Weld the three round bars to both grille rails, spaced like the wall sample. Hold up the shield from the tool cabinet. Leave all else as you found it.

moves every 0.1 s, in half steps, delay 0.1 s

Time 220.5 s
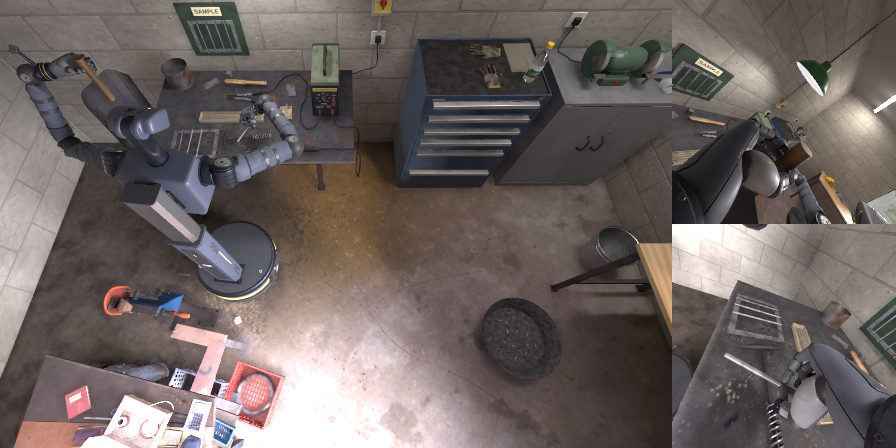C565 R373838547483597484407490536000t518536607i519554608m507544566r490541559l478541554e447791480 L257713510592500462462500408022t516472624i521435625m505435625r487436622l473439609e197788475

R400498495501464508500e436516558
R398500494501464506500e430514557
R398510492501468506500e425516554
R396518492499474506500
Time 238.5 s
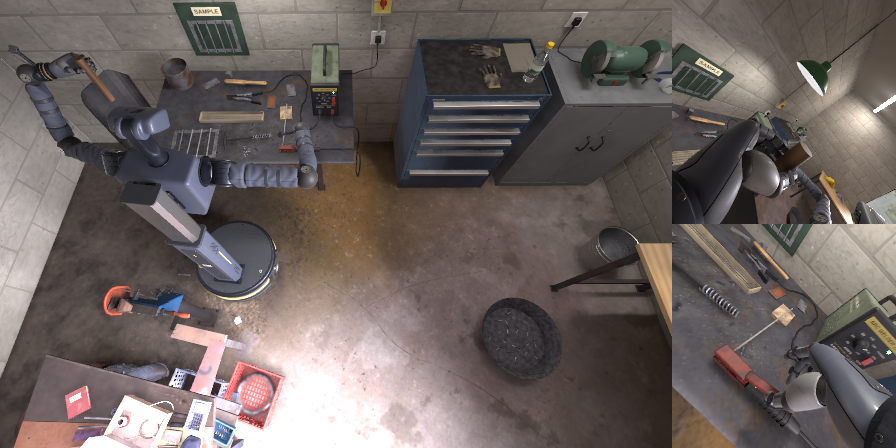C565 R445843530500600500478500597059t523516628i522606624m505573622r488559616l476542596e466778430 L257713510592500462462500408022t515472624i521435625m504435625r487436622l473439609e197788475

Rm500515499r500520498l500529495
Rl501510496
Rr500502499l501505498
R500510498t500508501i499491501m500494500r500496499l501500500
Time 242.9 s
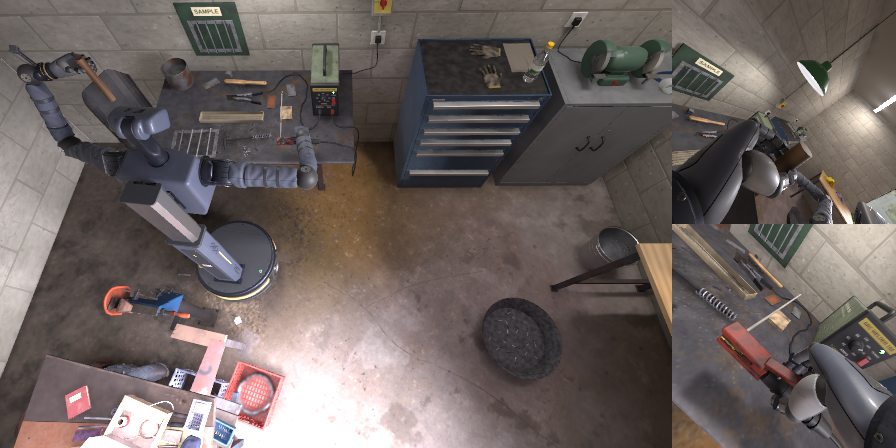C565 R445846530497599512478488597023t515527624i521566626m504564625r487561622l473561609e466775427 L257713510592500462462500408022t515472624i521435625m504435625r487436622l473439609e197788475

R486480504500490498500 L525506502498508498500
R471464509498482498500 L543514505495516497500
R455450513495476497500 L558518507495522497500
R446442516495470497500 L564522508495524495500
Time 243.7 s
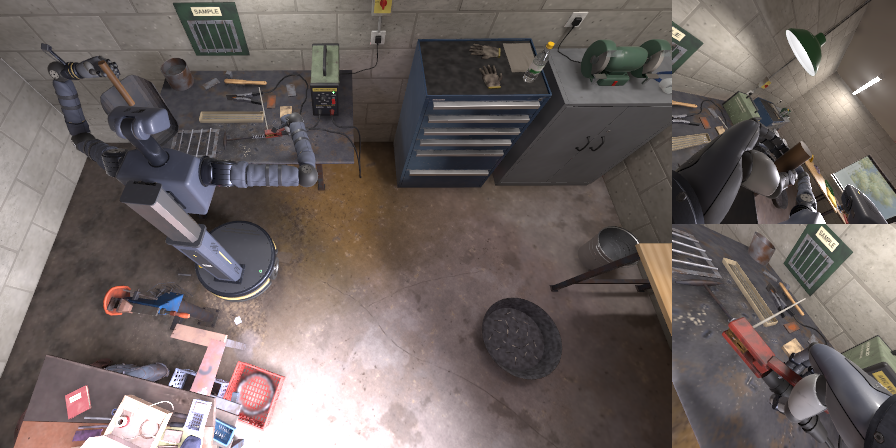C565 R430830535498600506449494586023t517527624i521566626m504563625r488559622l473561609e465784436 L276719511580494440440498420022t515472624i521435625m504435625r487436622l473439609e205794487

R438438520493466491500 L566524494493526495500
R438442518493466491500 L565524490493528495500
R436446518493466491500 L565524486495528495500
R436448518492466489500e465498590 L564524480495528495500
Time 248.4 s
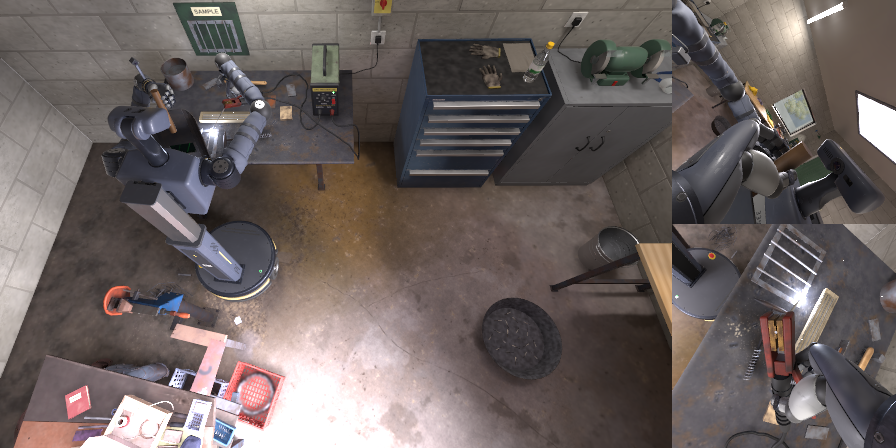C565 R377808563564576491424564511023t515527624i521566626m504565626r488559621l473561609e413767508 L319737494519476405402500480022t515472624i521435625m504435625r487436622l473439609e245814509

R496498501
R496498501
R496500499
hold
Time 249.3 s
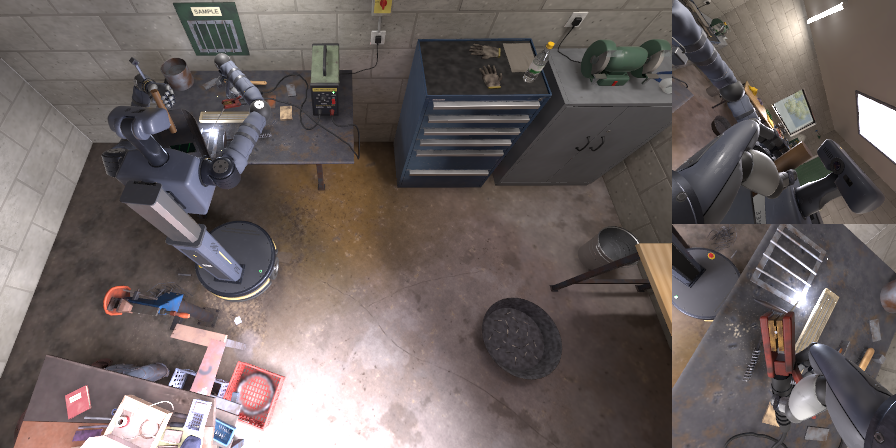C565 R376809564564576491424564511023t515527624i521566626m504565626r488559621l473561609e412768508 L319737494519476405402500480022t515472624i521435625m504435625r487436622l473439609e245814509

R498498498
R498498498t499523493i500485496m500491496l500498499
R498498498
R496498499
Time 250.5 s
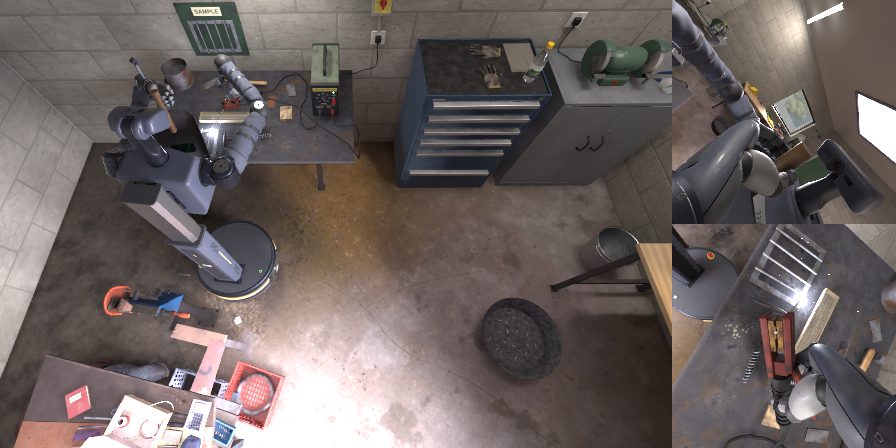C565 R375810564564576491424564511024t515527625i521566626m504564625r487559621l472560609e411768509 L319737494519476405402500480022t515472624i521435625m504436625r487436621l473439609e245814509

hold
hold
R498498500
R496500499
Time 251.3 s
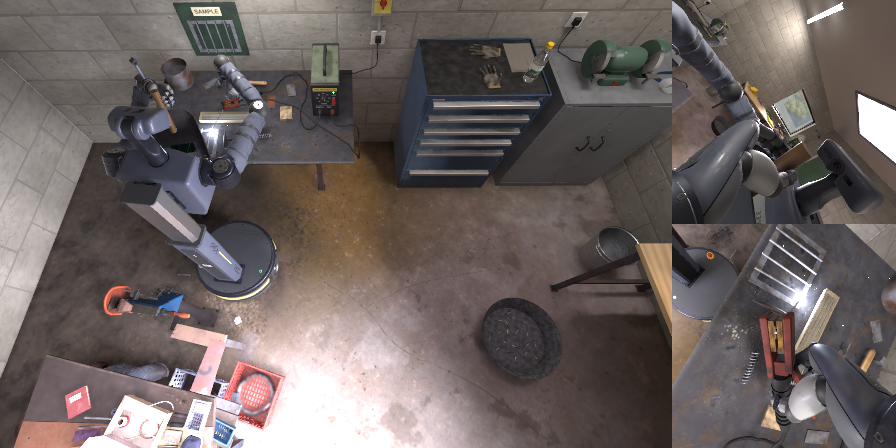C565 R374811564564576491424565511024t515527625i521565626m504564625r487559621l472561609e411769509 L319737494519476405402500480022t515472624i521435625m504436625r487436621l473439609e245815509

R496498499
hold
R500492498
R505482495
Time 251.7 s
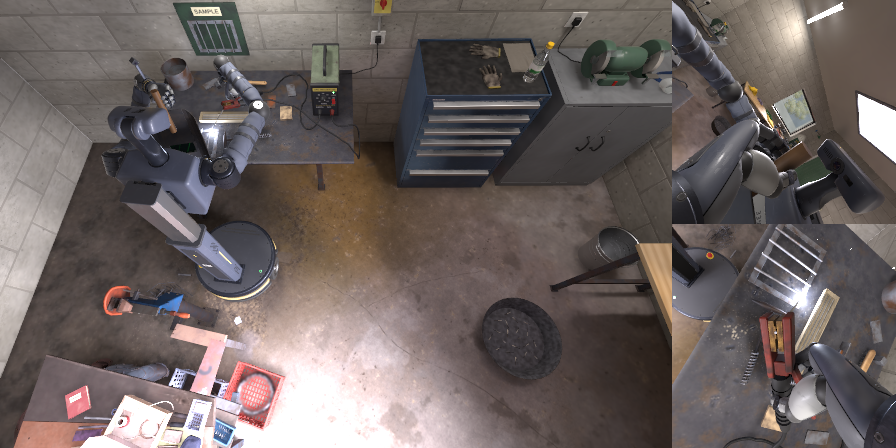C565 R374811564564576491424565511024t515527625i521565626m504564625r487559621l472561609e410769509 L319737494519476405402500480022t515472624i521435625m504436625r487436621l473439609e245815509

R503468493
R497462492
R474468486 Lt503463483m500509497r501505498
R448484480e481488505
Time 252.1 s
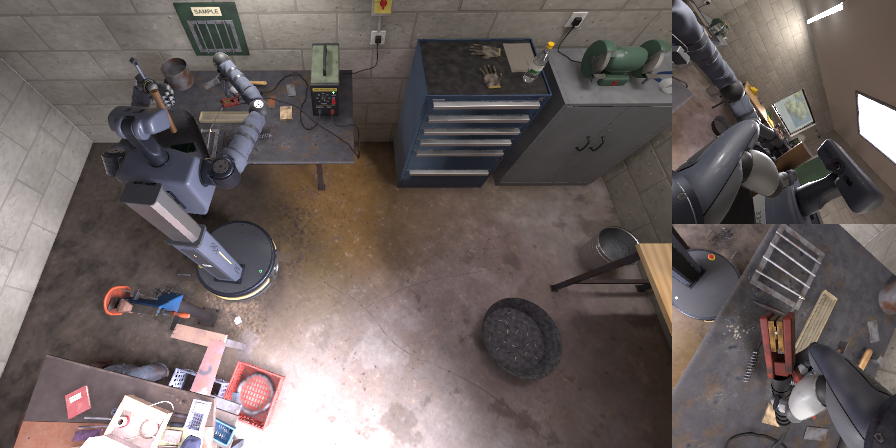C565 R375806563564576491424564511024t515527625i521565626m504564625r487559621l472561609e411767509 L319737494519476405402500480022t515472624i521435625m504436625r487436621l473439609e245814509

R446504480e479498507
R466520487e487508506
R485520494
Lr500504499
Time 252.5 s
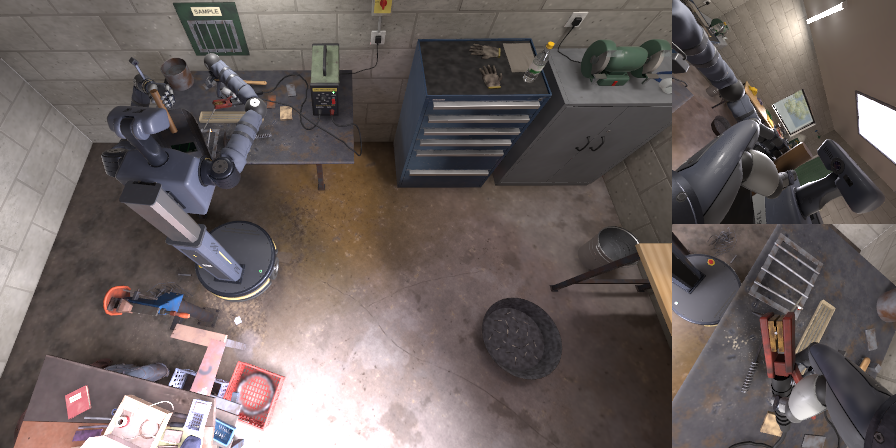C565 R365807560564576491424565511024t515527625i521565626m504564625r487559621l472561609e408766510 L319737494519476405402500480022t515472624i521435625m504435625r488436621l473439609e245814509

R500498498
hold
Lt504463484l500502500
hold
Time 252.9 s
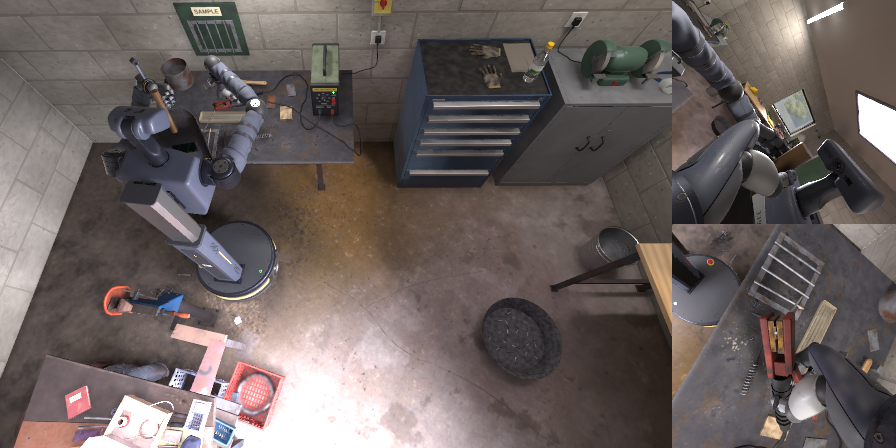C565 R365808560564576491424564511024t515527625i521565626m504564625r487559621l472561609e408767510 L319737494519476405402500480022t514472624i521435625m504435625r487435621l472439609e245814509

hold
R497500505
R490502514
R486504516
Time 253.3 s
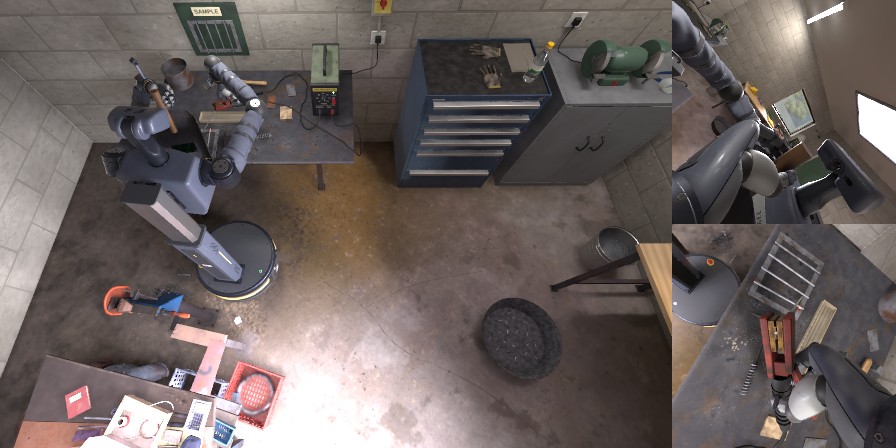C565 R365808561564577491424564511024t515527625i521565626m504564625r487559621l472561609e406767510 L319737494519476405402500480022t514472624i521435625m504435625r487435621l472439609e245814509

R486508514
R489508508
R492506503
R494504501
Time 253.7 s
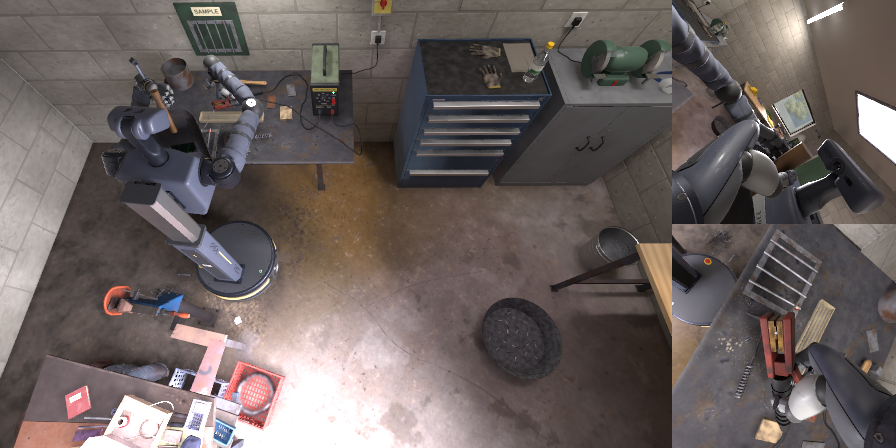C565 R362811563564576491424565511024t515527625i521565626m504564625r487559621l472561609e403768511 L319737494519476405402500480022t515472624i521435625m504435625r487435621l472439609e245814509

hold
R496498501
R496498501
Lt505463484l500500499
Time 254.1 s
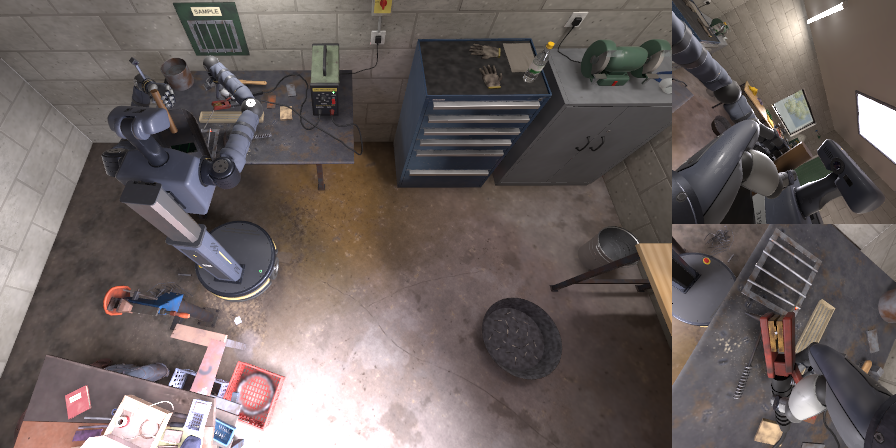C565 R362811564564576491424565511024t515527625i521565626m504564625r487559621l472561609e402768511 L319737494519476405402500480022t515472624i521435625m504435625r487435621l472439609e245814509

R498498498
R498498498
R496500499
hold
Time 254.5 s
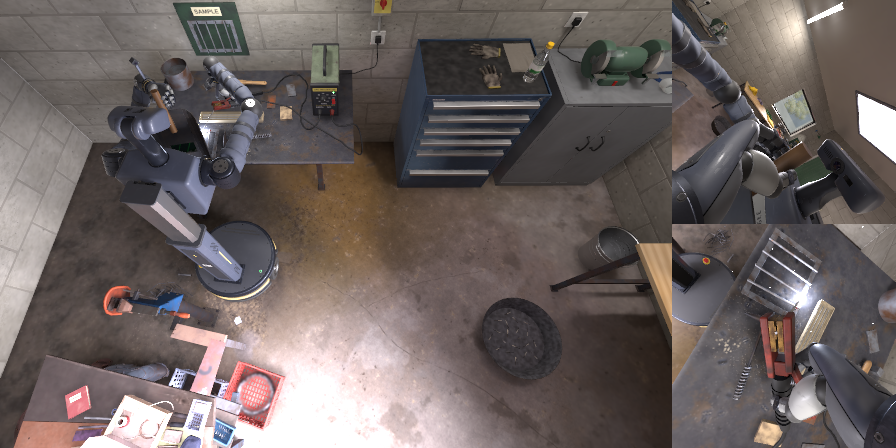C565 R362812564564576491424564511024t515527625i521565626m504564625r487559621l472561609e402769511 L319737494519476405402500480022t515472624i521435625m504435625r487435621l472439608e245814509

R496498499
hold
R498498498
R498498498
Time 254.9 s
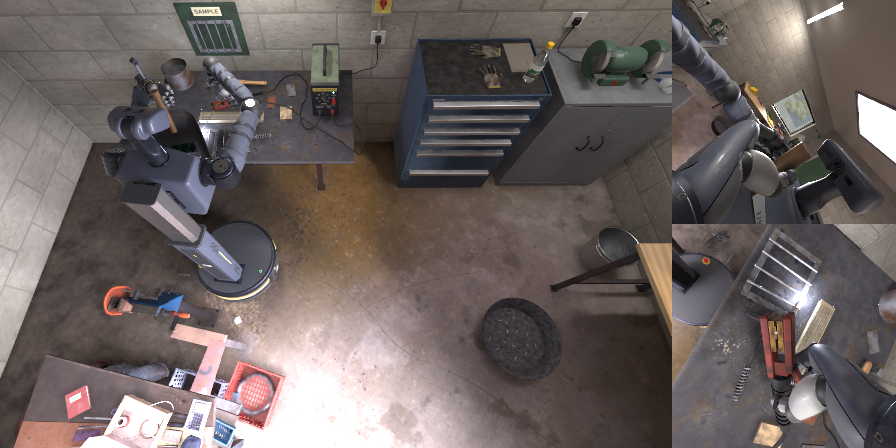C565 R361812564564576491424565511024t515527625i521565626m504564625r487559621l472560609e401769511 L319737494519476405402500480022t515472624i521435625m504435625r487435621l472439608e245814509

R496500501
hold
hold
R498498498
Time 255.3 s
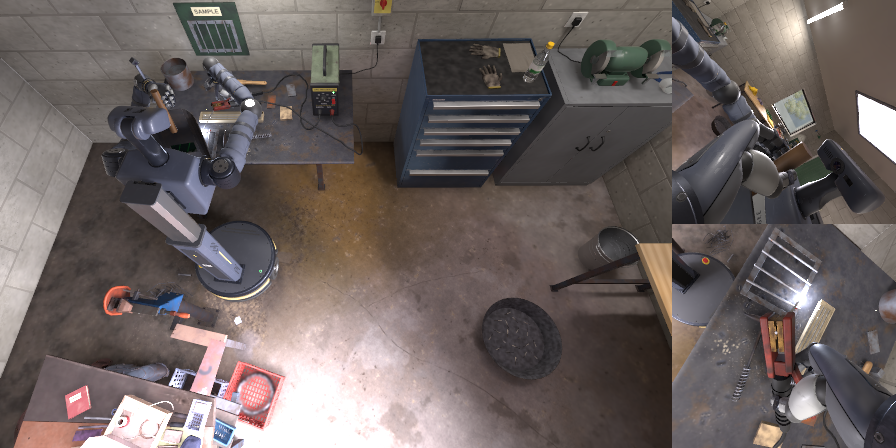C565 R361813564564576491424564511024t515527625i521565626m504564625r487559621l472560609e401769512 L319737494519476405402500480022t515472624i521435625m504435625r487435621l472439608e245814509

R496498499
hold
R498498498m501492496r500499500l501498499
R498498498
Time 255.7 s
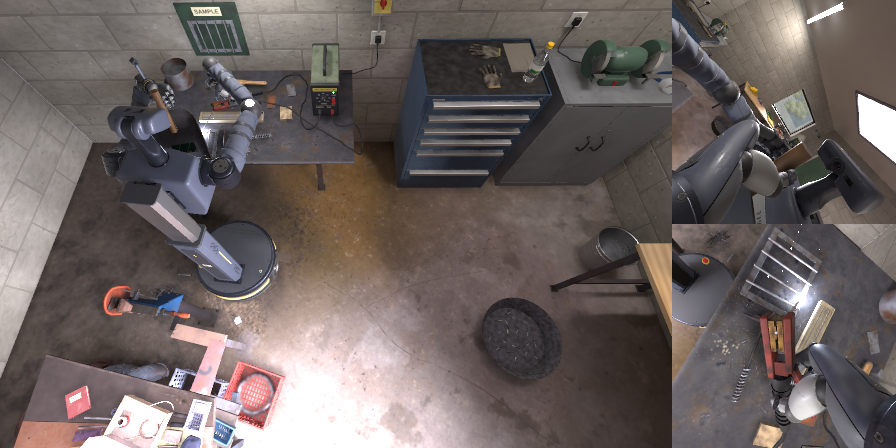C565 R360813564564576491424565511024t515527625i521565626m504564625r487559621l472560609e401769512 L319737494519476405402500480022t515472624i521435625m504435625r487435621l472439608e245814509

R498498500
R496498501
R496500499
Rt498523493r500498499l501499500
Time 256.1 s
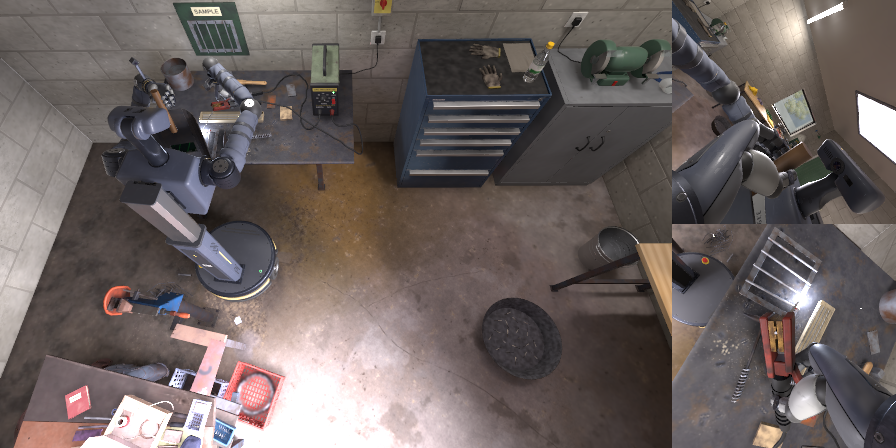C565 R360813564564576491424565511024t515527625i521565626m504564625r487558621l473560609e400769512 L319737494519476405402500480022t515472624i521435625m504435625r487435621l472439608e245814509

R498498498
hold
R496498501t499523493
hold
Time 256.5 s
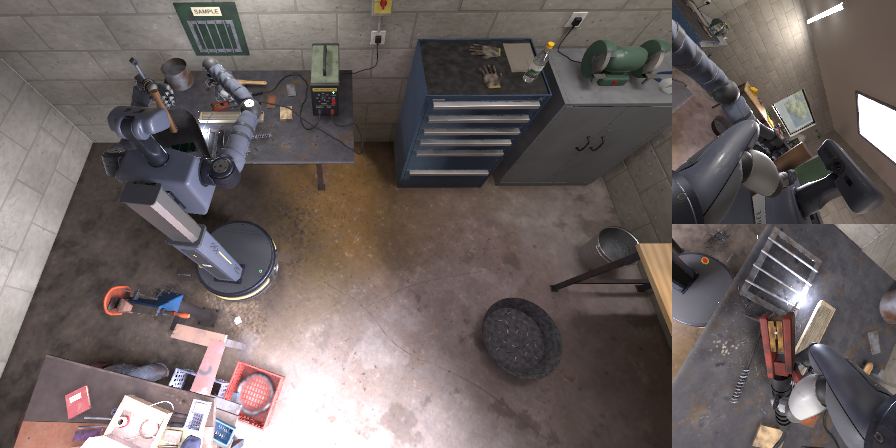C565 R360814564564576491424565511024t515527625i521565626m504564625r487558621l473560609e400770512 L319737494519476405402500480022t515472624i521435625m504435625r487435621l472439608e245814509

R496498499
hold
R498498498
R498500498
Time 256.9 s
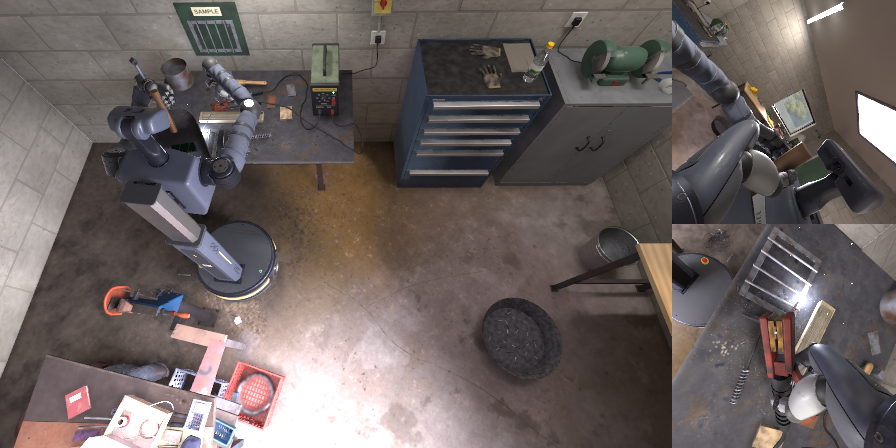C565 R360814564564576491424565511024t515527625i521565626m504564625r487558621l473560609e400770512 L319737494519476405402500480022t515472624i521435625m504435625r487435621l472439608e245814509

R496500501
hold
hold
R498498498
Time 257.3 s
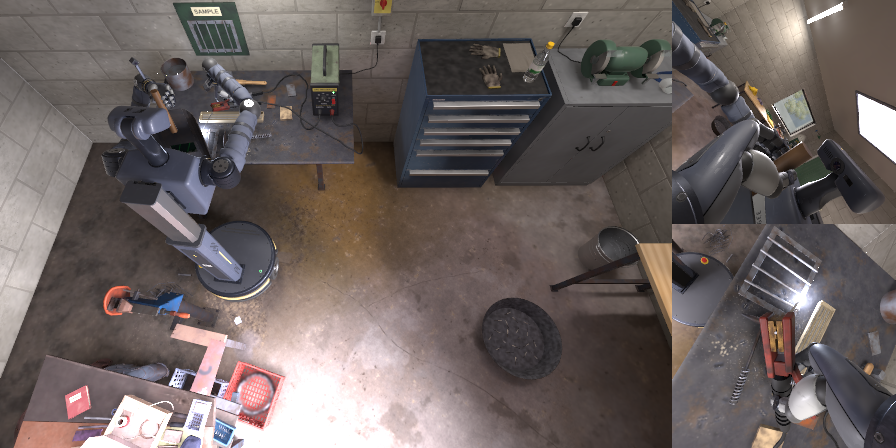C565 R359815565564576491424565511024t515527625i521565626m504564625r487558621l473560609e399770512 L319737494519476405402500480022t515472624i521435625m504435625r487435621l472439608e245814509

R496498499
hold
R498498498
R502492498
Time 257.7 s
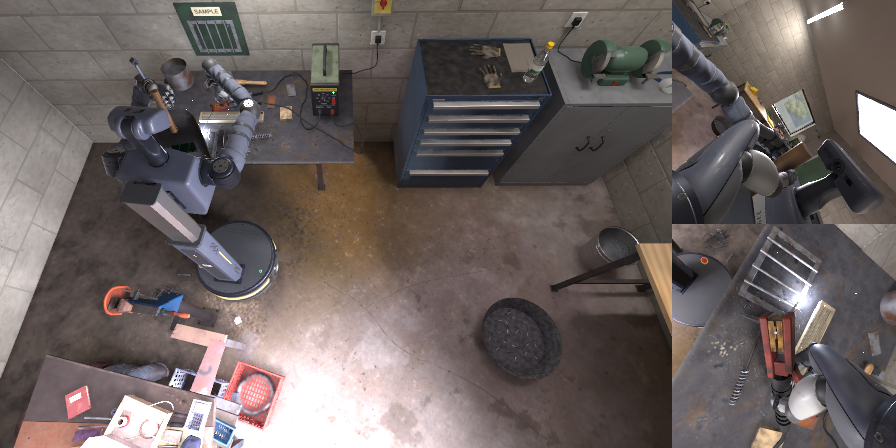C565 R359815565564576491424565511024t515527625i521565626m504564625r487558621l473560609e399770512 L319737494519476405402500480022t515472624i521435625m504435625r487435621l472439608e245814509

R505482495
R503470493
R496462490
R474468486
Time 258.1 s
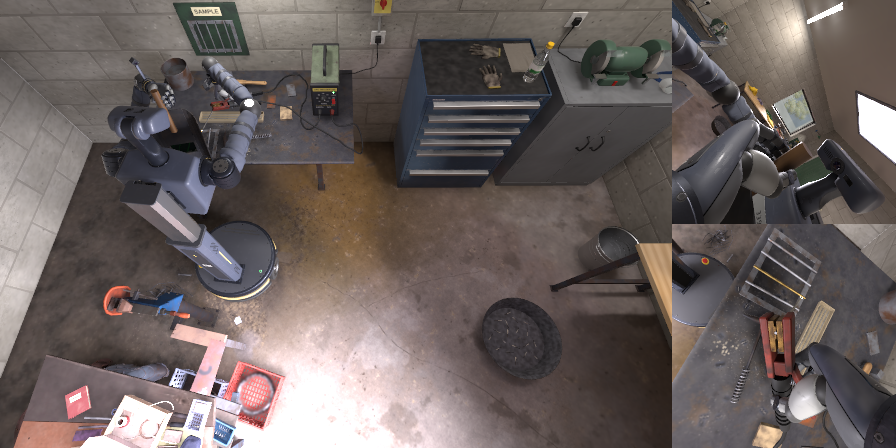C565 R360811564564576491424564511024t515527625i521565626m504564625r487558621l473560609e400768512 L319737494519476405402500480022t515472624i521435625m504435625r487435621l472439608e245814509

R446484480
R447504482l499499500e472496504
R466520487
R487520494
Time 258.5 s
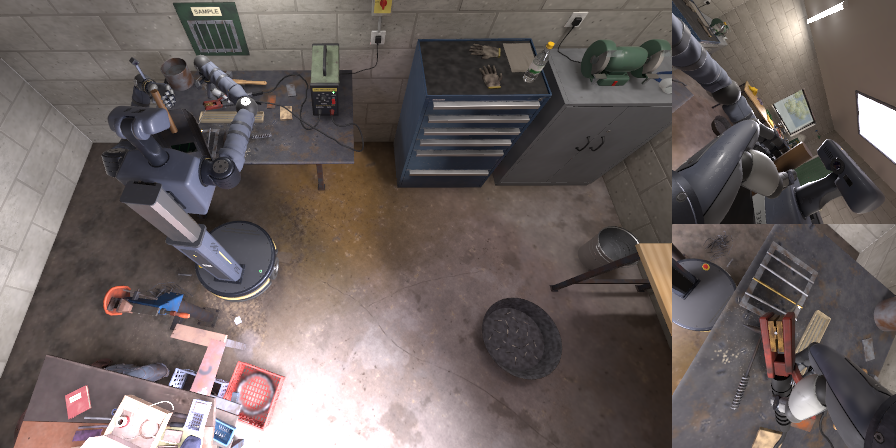C565 R351810560564576491424565511024t515527625i521565626m504564625r487558621l472560609e396768512 L319737494519476405402500480022t515472624i521435625m504435625r487435621l472439608e245815509

R498508498500498502500
R500498500
hold
hold
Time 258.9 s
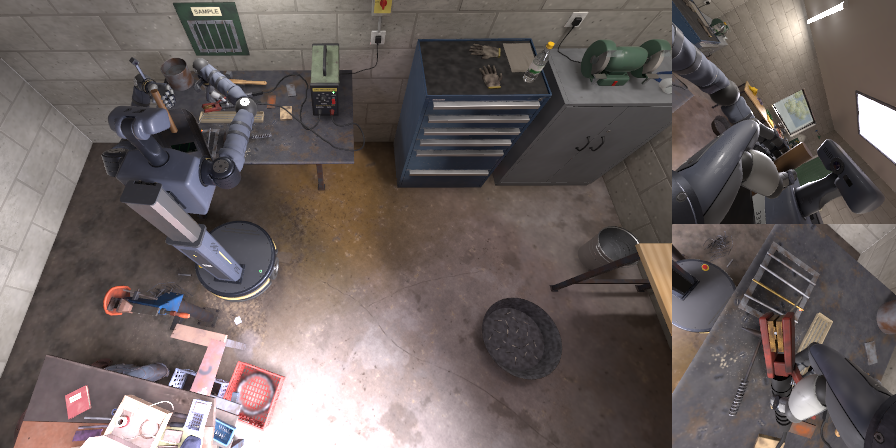C565 R350812560564577491424564510024t515527625i521565626m504564625r487558621l472560609e395768513 L319737494519476405402500480022t515472624i521435625m504435625r487435621l472439608e245814509

hold
Lt505463483r500503500
hold
hold
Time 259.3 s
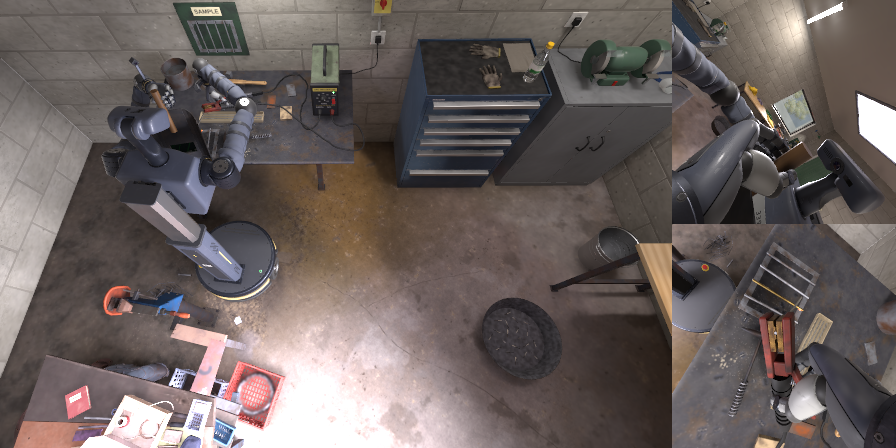C565 R350812560564577491424564510024t515527625i521565626m504564625r487558621l472560609e395768513 L319737494519476405402500480022t515472624i521435625m504435625r487435621l472439608e245815509

R491502507r501498499l501499499 Lr500505499
R484506517
R482508517
R486510512
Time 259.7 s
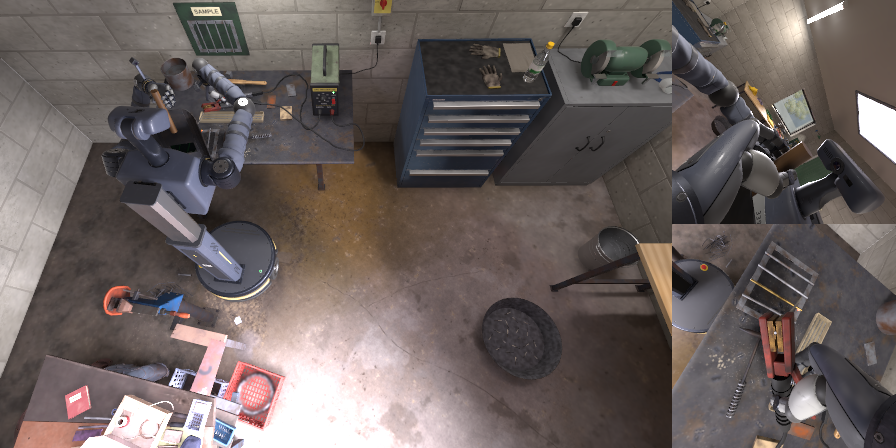C565 R349813562563577491424564510024t515527625i521565626m504564625r488559621l473560609e393769513 L319737493519476405402500480022t515472624i521435625m504435625r487435622l472439608e245815509

R491510505
R494506501
R496502501
hold
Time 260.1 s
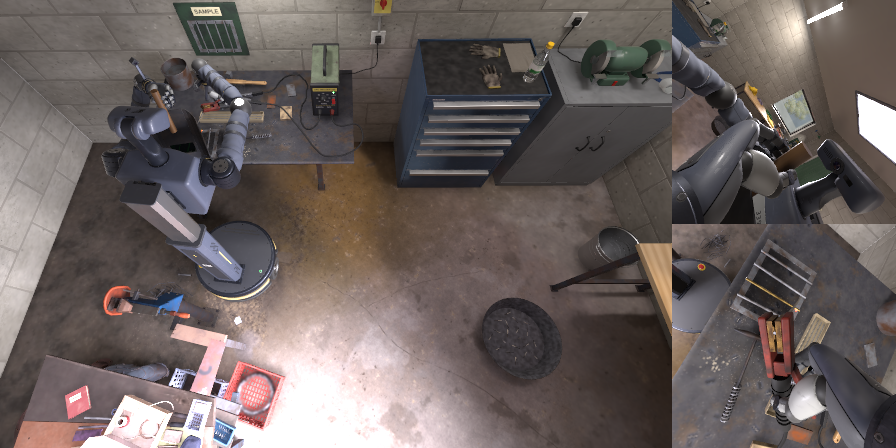C565 R346816564563577491424564510024t515527625i521565626m504564625r488559621l473560609e389770513 L319737494519476405402500480022t515472624i521435625m504435625r486436622l472439608e245815509

R498500498
R498500498
hold
R498498500
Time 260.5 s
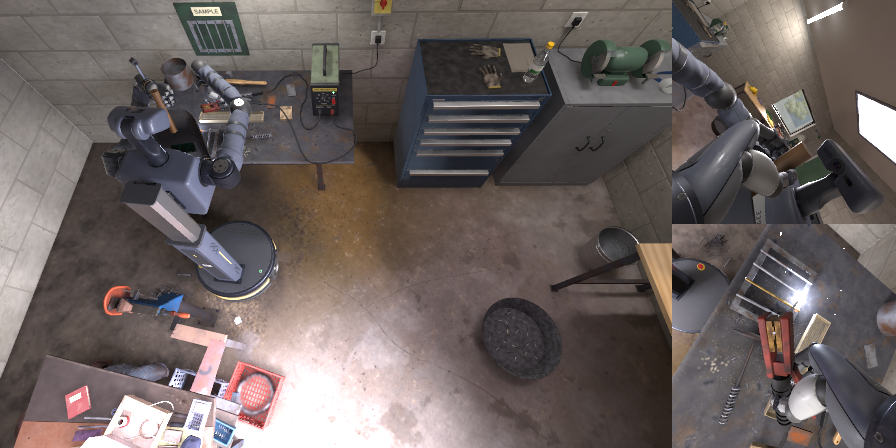C565 R346816564564577491424564510024t515527625i521565626m504565625r488559621l473560609e389770513 L319737494519476405402500480022t515472624i521435625m504435625r486436622l472439608e245815509

hold
R498498498
R498498498
R498498498
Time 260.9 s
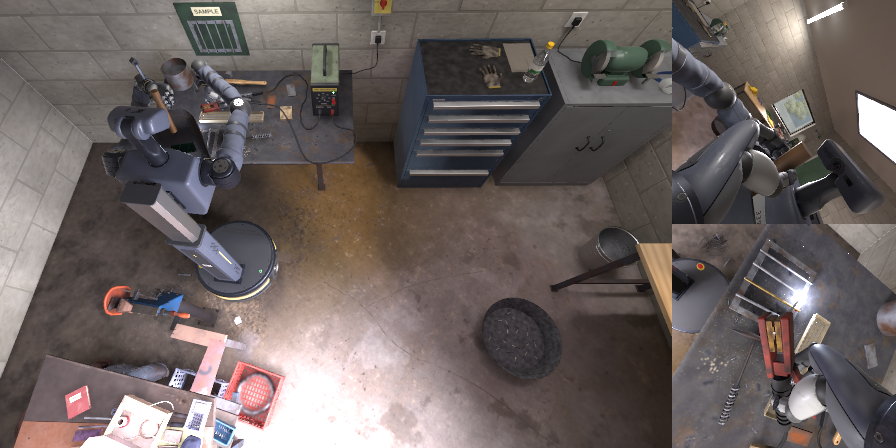C565 R346817564564577491424564510024t515527625i521565626m504565625r488559621l473560609e388770513 L319737494519476405402500480022t515472624i521435625m504435625r486436622l472439608e245815509

R498498498
R498500498
hold
R498498500i499485495m500491496r500499500
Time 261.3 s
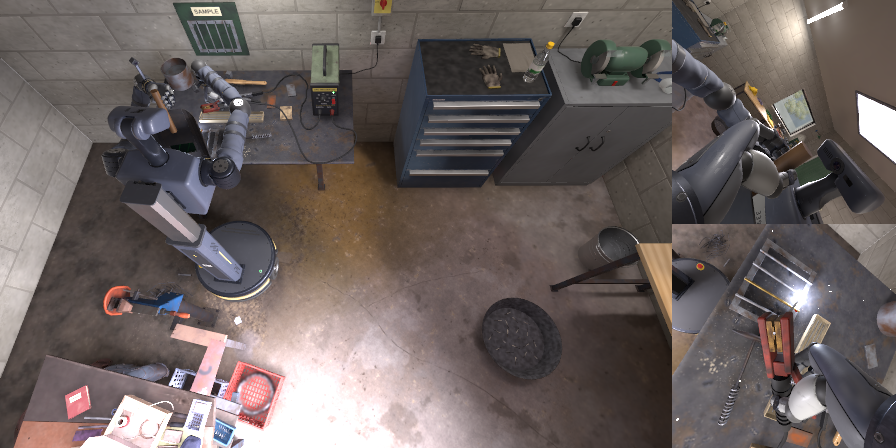C565 R345817564564577491424564510024t515527625i521565626m504565625r488559621l473560609e388771513 L319737494519476405402500480022t515472624i521435625m504435625r486436622l472439608e245815509

R496498501
hold
R498500498t500524492
hold
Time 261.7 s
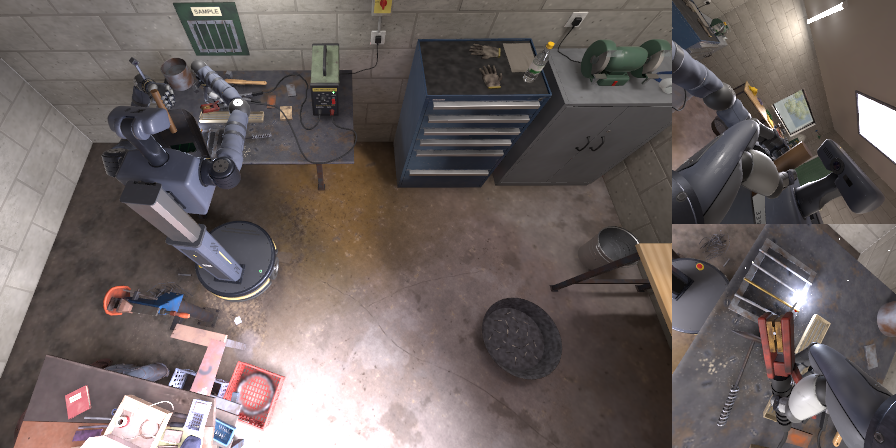C565 R345817565564577491424564510024t515526625i521565626m504564625r488559621l473560609e387771513 L319737494519476405402500480022t515472624i521435625m504435625r486436622l472439608e245815509

R498498498
R498498498
R496498499
hold
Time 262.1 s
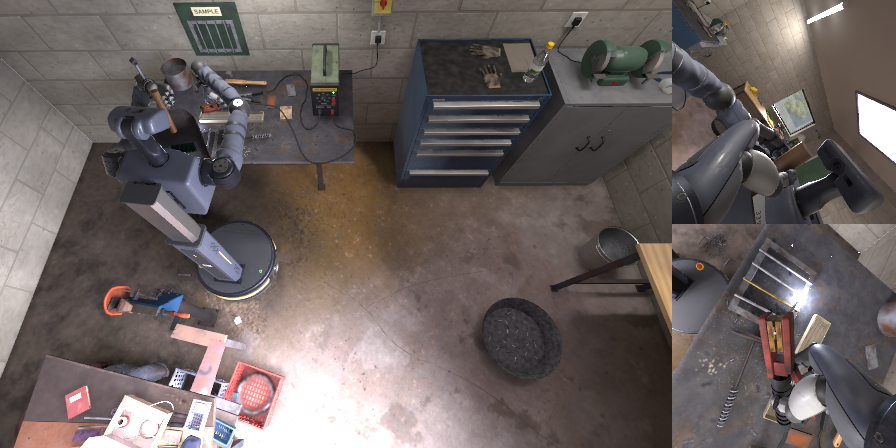C565 R345818565564577491424564510023t515527625i521565626m504564625r488559621l473560609e387771513 L319737494519476405402500480022t515472624i521435625m504435625r486436622l472439608e245815509

R498498500
R498500500
hold
R498498498
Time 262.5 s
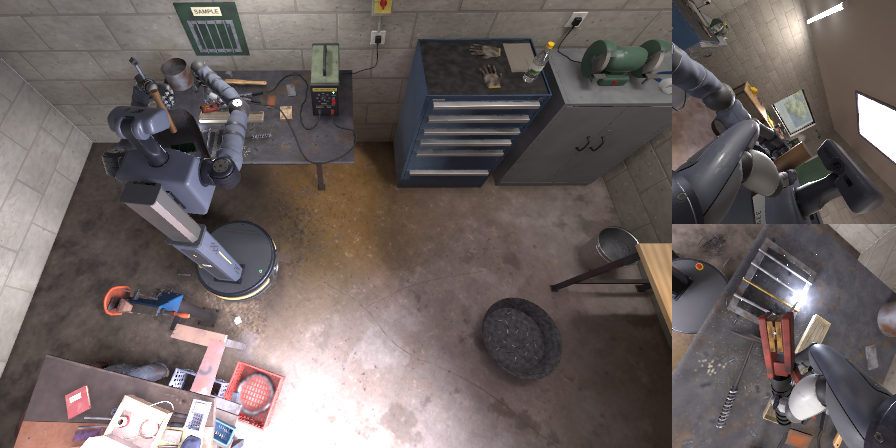C565 R344818565564577491424564510023t515527624i521565626m504564625r488559621l473560609e387771513 L319737494519476405402500480022t515472624i521435625m504435625r486436622l472439608e245815509

R498498498
R498500498
hold
R498498498
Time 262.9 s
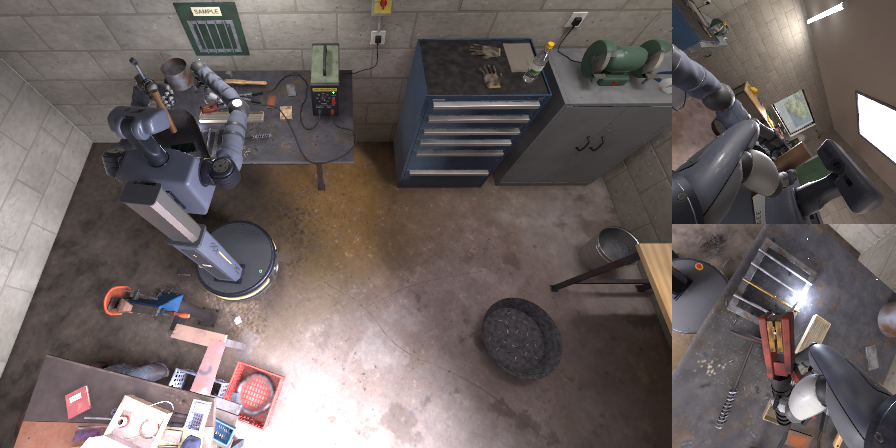C565 R344819565564577491424564510023t515527624i521565626m504564625r488559621l473560609e386772513 L319737494519476405402500480022t515472624i521435625m504435625r486436622l472439608e245815509

R498498498
R498498498
R498498500
R498500500
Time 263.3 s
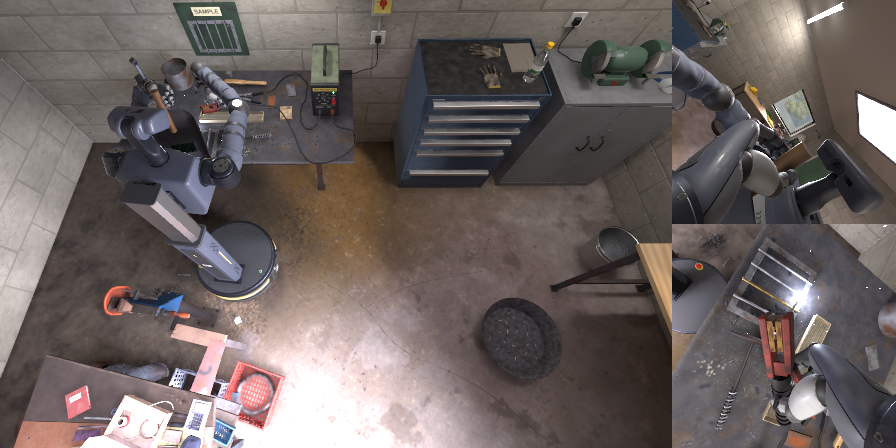C565 R344819565564577491424564510023t515527624i521565626m504564625r488559621l473560609e386772513 L319737494519476405402500480022t515472624i521435625m504435625r486436622l472439608e245815509

hold
R498498498 Lt504463483i500522491m500509497r501506498
R496498499
hold
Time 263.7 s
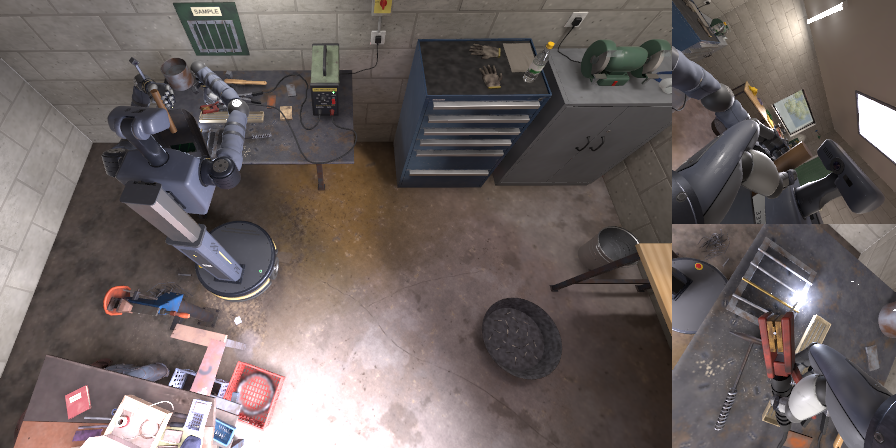C565 R343820565564577491424564510023t515527624i521565626m504564625r488559621l473560609e386772513 L319737494519476405402500480022t515472624i521435625m504435625r487436622l472439608e245815509

Rt501524492r501498499l499500500
hold
R504490497
R507478495
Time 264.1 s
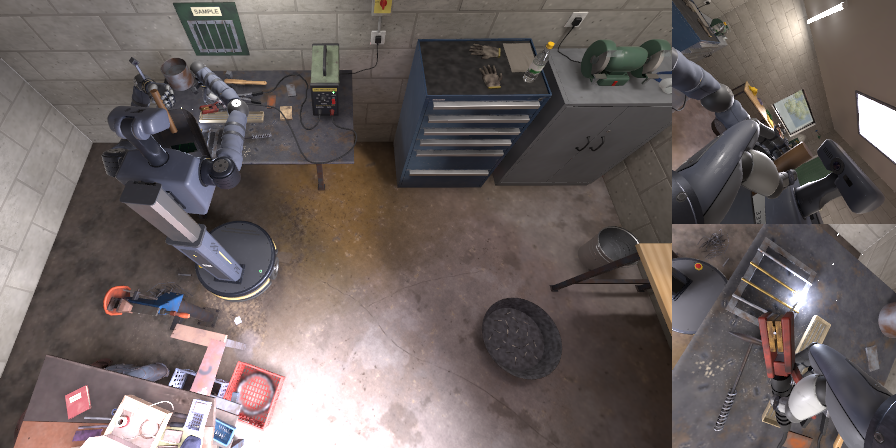C565 R343820565564577491424564510023t515527624i521565626m504564625r488559621l472561609e385772513 L319737494519476405402500480022t515472624i522435625m504435625r487436622l472439608e245815509

R508466489502498500500t500524492r500499499l501499500
R507464479500494500500
R503472453500486500500
R501484425500480500500e554496496
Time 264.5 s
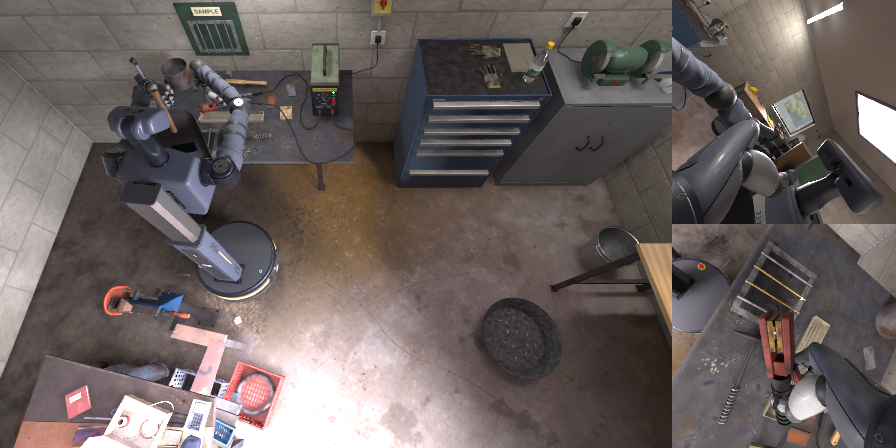C565 R345814563564577493424564509023t515527624i521565626m504565625r488559621l473561609e389770513 L319737494519476405402500480022t515472624i522435625m504435625r487436622l472439608e245814509

R500494411500476500500e556500493
R501496413500474500500e551488490
R499496427500478500500e535482493
R498496448500486500500e521482495
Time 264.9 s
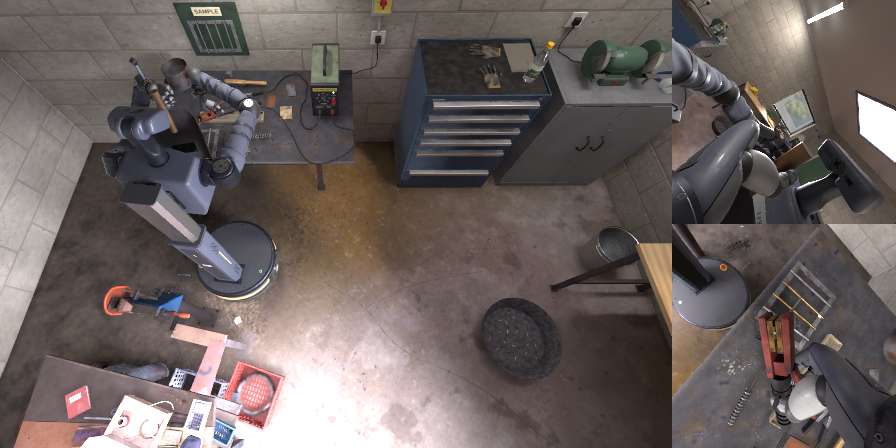C565 R345813544564577506424564494023t515527624i521565626m504565625r488559621l473561609e402768511 L319737494519476405402500480022t515472624i522435625m504435625r487436622l472439608e245814509

R497498470500492500500
hold
hold
hold
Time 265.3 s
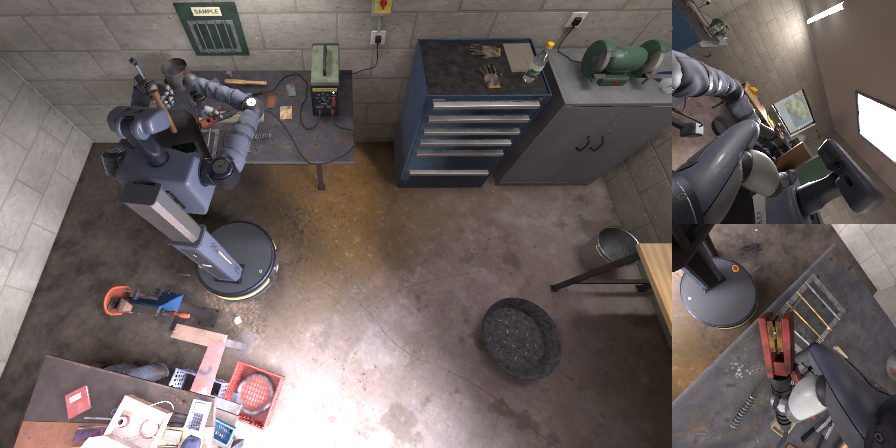C565 R345812539564576509424564491023t515527624i521565626m504565625r488559621l473561609e404767511 L319737493519476405402500480022t515472624i522435625m504435625r487436622l472439608e245814509

hold
R497506492
R494514487r500500501
R491520483
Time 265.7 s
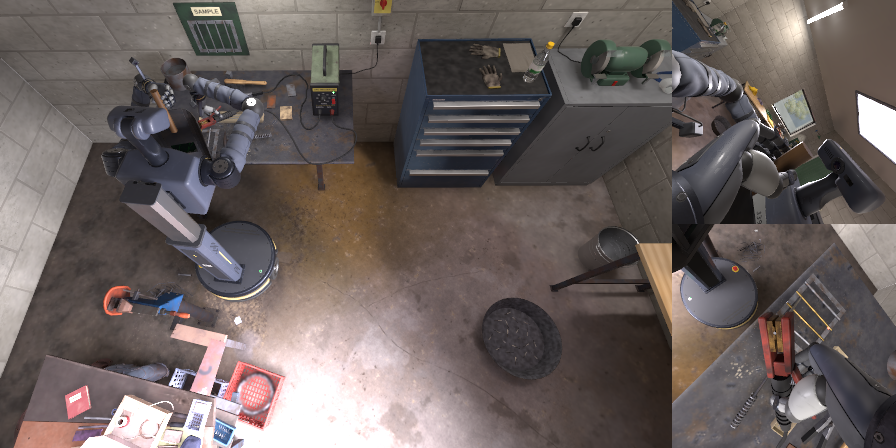C565 R344813539564577508424564491023t515527624i521565626m504565625r488559621l473561609e404767511 L319737494519476405402500480022t515472624i522435625m504435625r487436622l472439608e245814509

R489522483
R490520485r500499500
R490516489
R491512493
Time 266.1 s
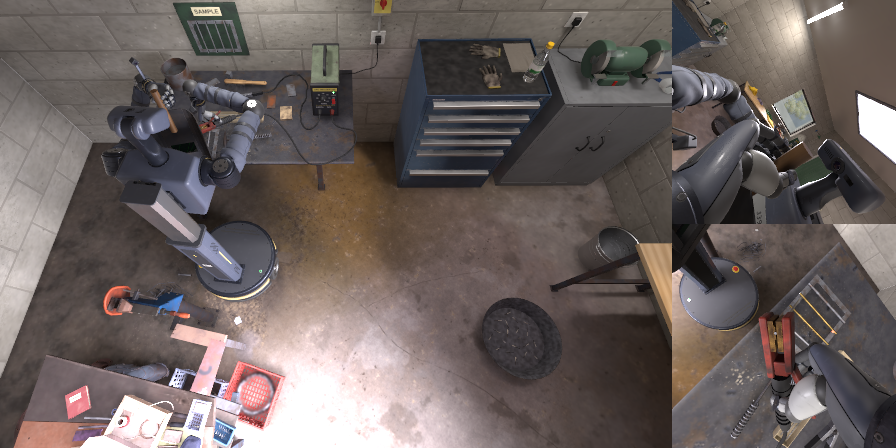C565 R342819536564576509424564491023t515527624i521565626m504565625r488559621l473561609e403770511 L319737494519476405402500480022t515472624i522435625m504435625r487436622l472439608e245814509

R493510497
R496504499
R498500498
R498500498
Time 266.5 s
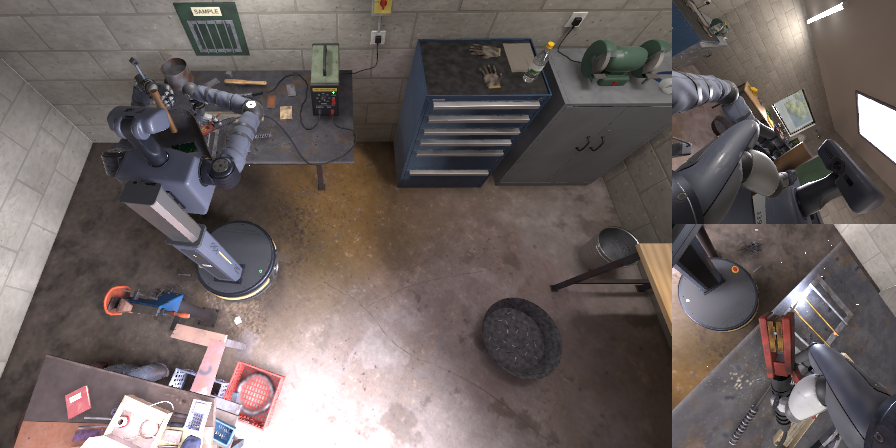C565 R341821535564576508424564491023t515527624i521565626m504565625r488559621l473561609e403771511 L319737494519476405402500480022t515472624i522435625m504435625r487436622l472439608e245814509

hold
R498498498
R496498499
hold
